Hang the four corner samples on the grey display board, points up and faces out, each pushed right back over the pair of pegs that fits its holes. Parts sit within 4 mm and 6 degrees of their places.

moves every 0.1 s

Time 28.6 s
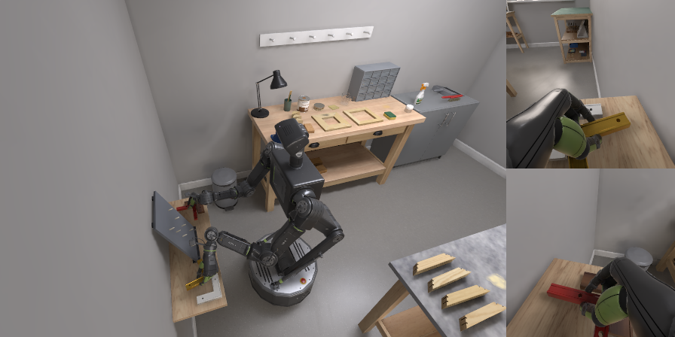C541 R402790492445583488479500598007t515531624i517560626m506545563r490542556l478541551e492778516 L438791378451583471452502587011t515471624i516435625m507455563r490458556l478458551e520774401

L504484509494509500500
R501498500 L504479513491512500500
L504476516489514500500
L504474517489515500500
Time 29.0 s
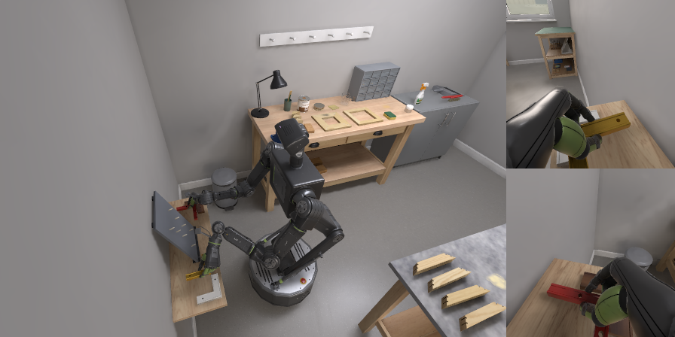C541 R402790492445583488479500598007t515531624i517560626m506545563r490542556l478541551e492778516 L439782384446579470469515594011t515471624i516435625m507455563r490457556l478458551e523775398

L504474517489515499500e505498486
L504475517489515499500e506500491
L503475516489515500500e508505500
L503475516489515500500e509508505
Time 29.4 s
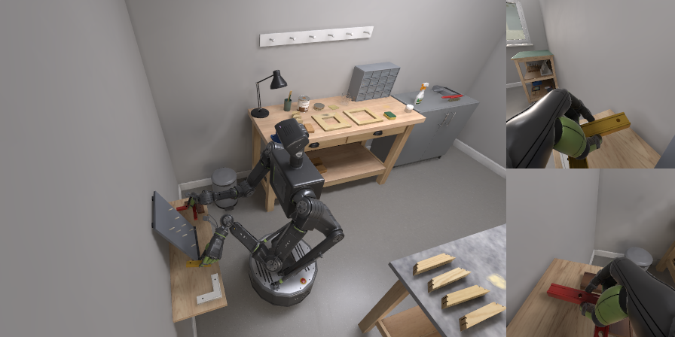C541 R402790492445583488479500598007t515531624i517560626m506545563r490542556l478541551e492778516 L440773391441575470488529595011t515471624i516435625m507455563r490457556l478458551e526776395

L502476516489515500500e508506503
L502476516489515500500e508505502
L501476515488515500500e506501496
L500477515488516500500
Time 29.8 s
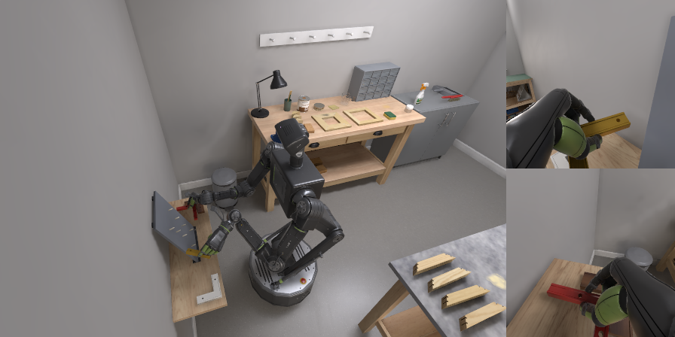C541 R402790492445583488479500598007t515531624i517560626m506545563r490542556l478541551e492778516 L440761398433569472512547588011t515471624i516436625m507455563r490457556l478458551e529778396

L499478515489516500500
L498478514489515500500
Rt503515496r500501500 L497478514489515500500
L497479514489515500500
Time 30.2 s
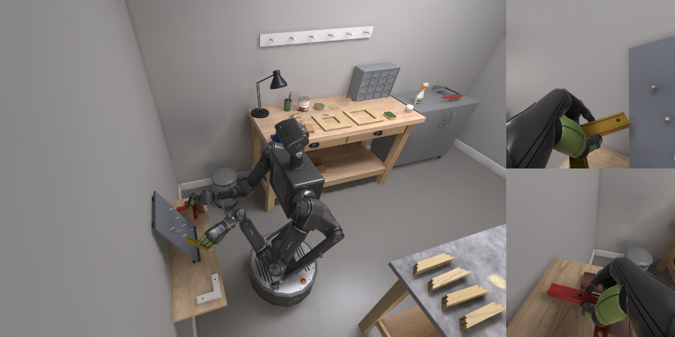C541 R402790492445583488479500598007t515531624i517560626m506545563r490542556l478541551e492778516 L439753404428566477529559576011t515471624i516436625m507455563r490457556l478458551e529775389

L496480514489515500500
L495480513489516500500e497487480
L494481513489516500500e497485479
L493481513489516500500
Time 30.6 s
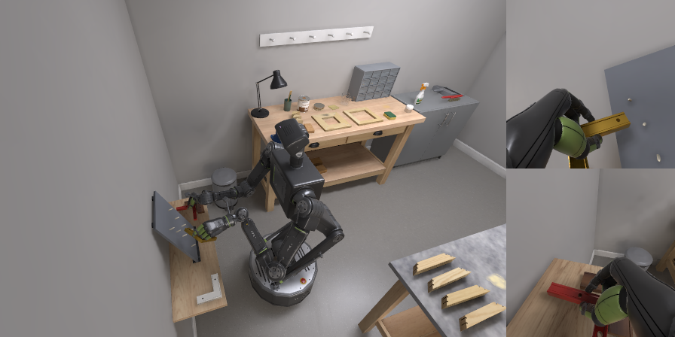C541 R402790492445583488479500598007t516531624i517560626m506545563r490543556l478541551e492778516 L436744411423562484547571553011t515471624i516436625m507455563r490457556l478458551e528770382

L492481513489515500500
L491482512489515500500
L490483512489516500500
L490484511489516500500
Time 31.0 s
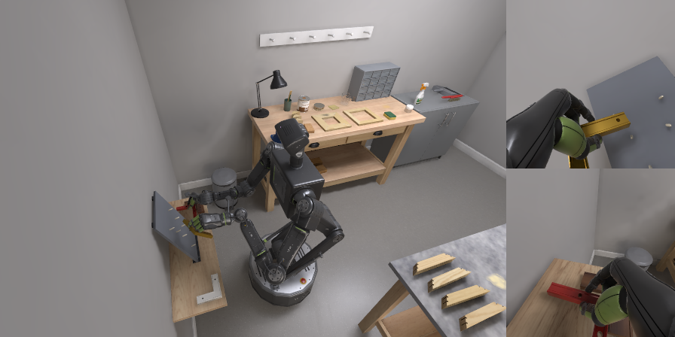C541 R402790492445583488479500598007t516531624i517560626m506545563r490543556l478541551e492778516 L431737416421561492556578528011t515471624i516436625m507455563r490457556l478458551e526763375

L489484511489515500500
L487484512488515500500
L486485511488516500500e493473483
L486485511489516499500
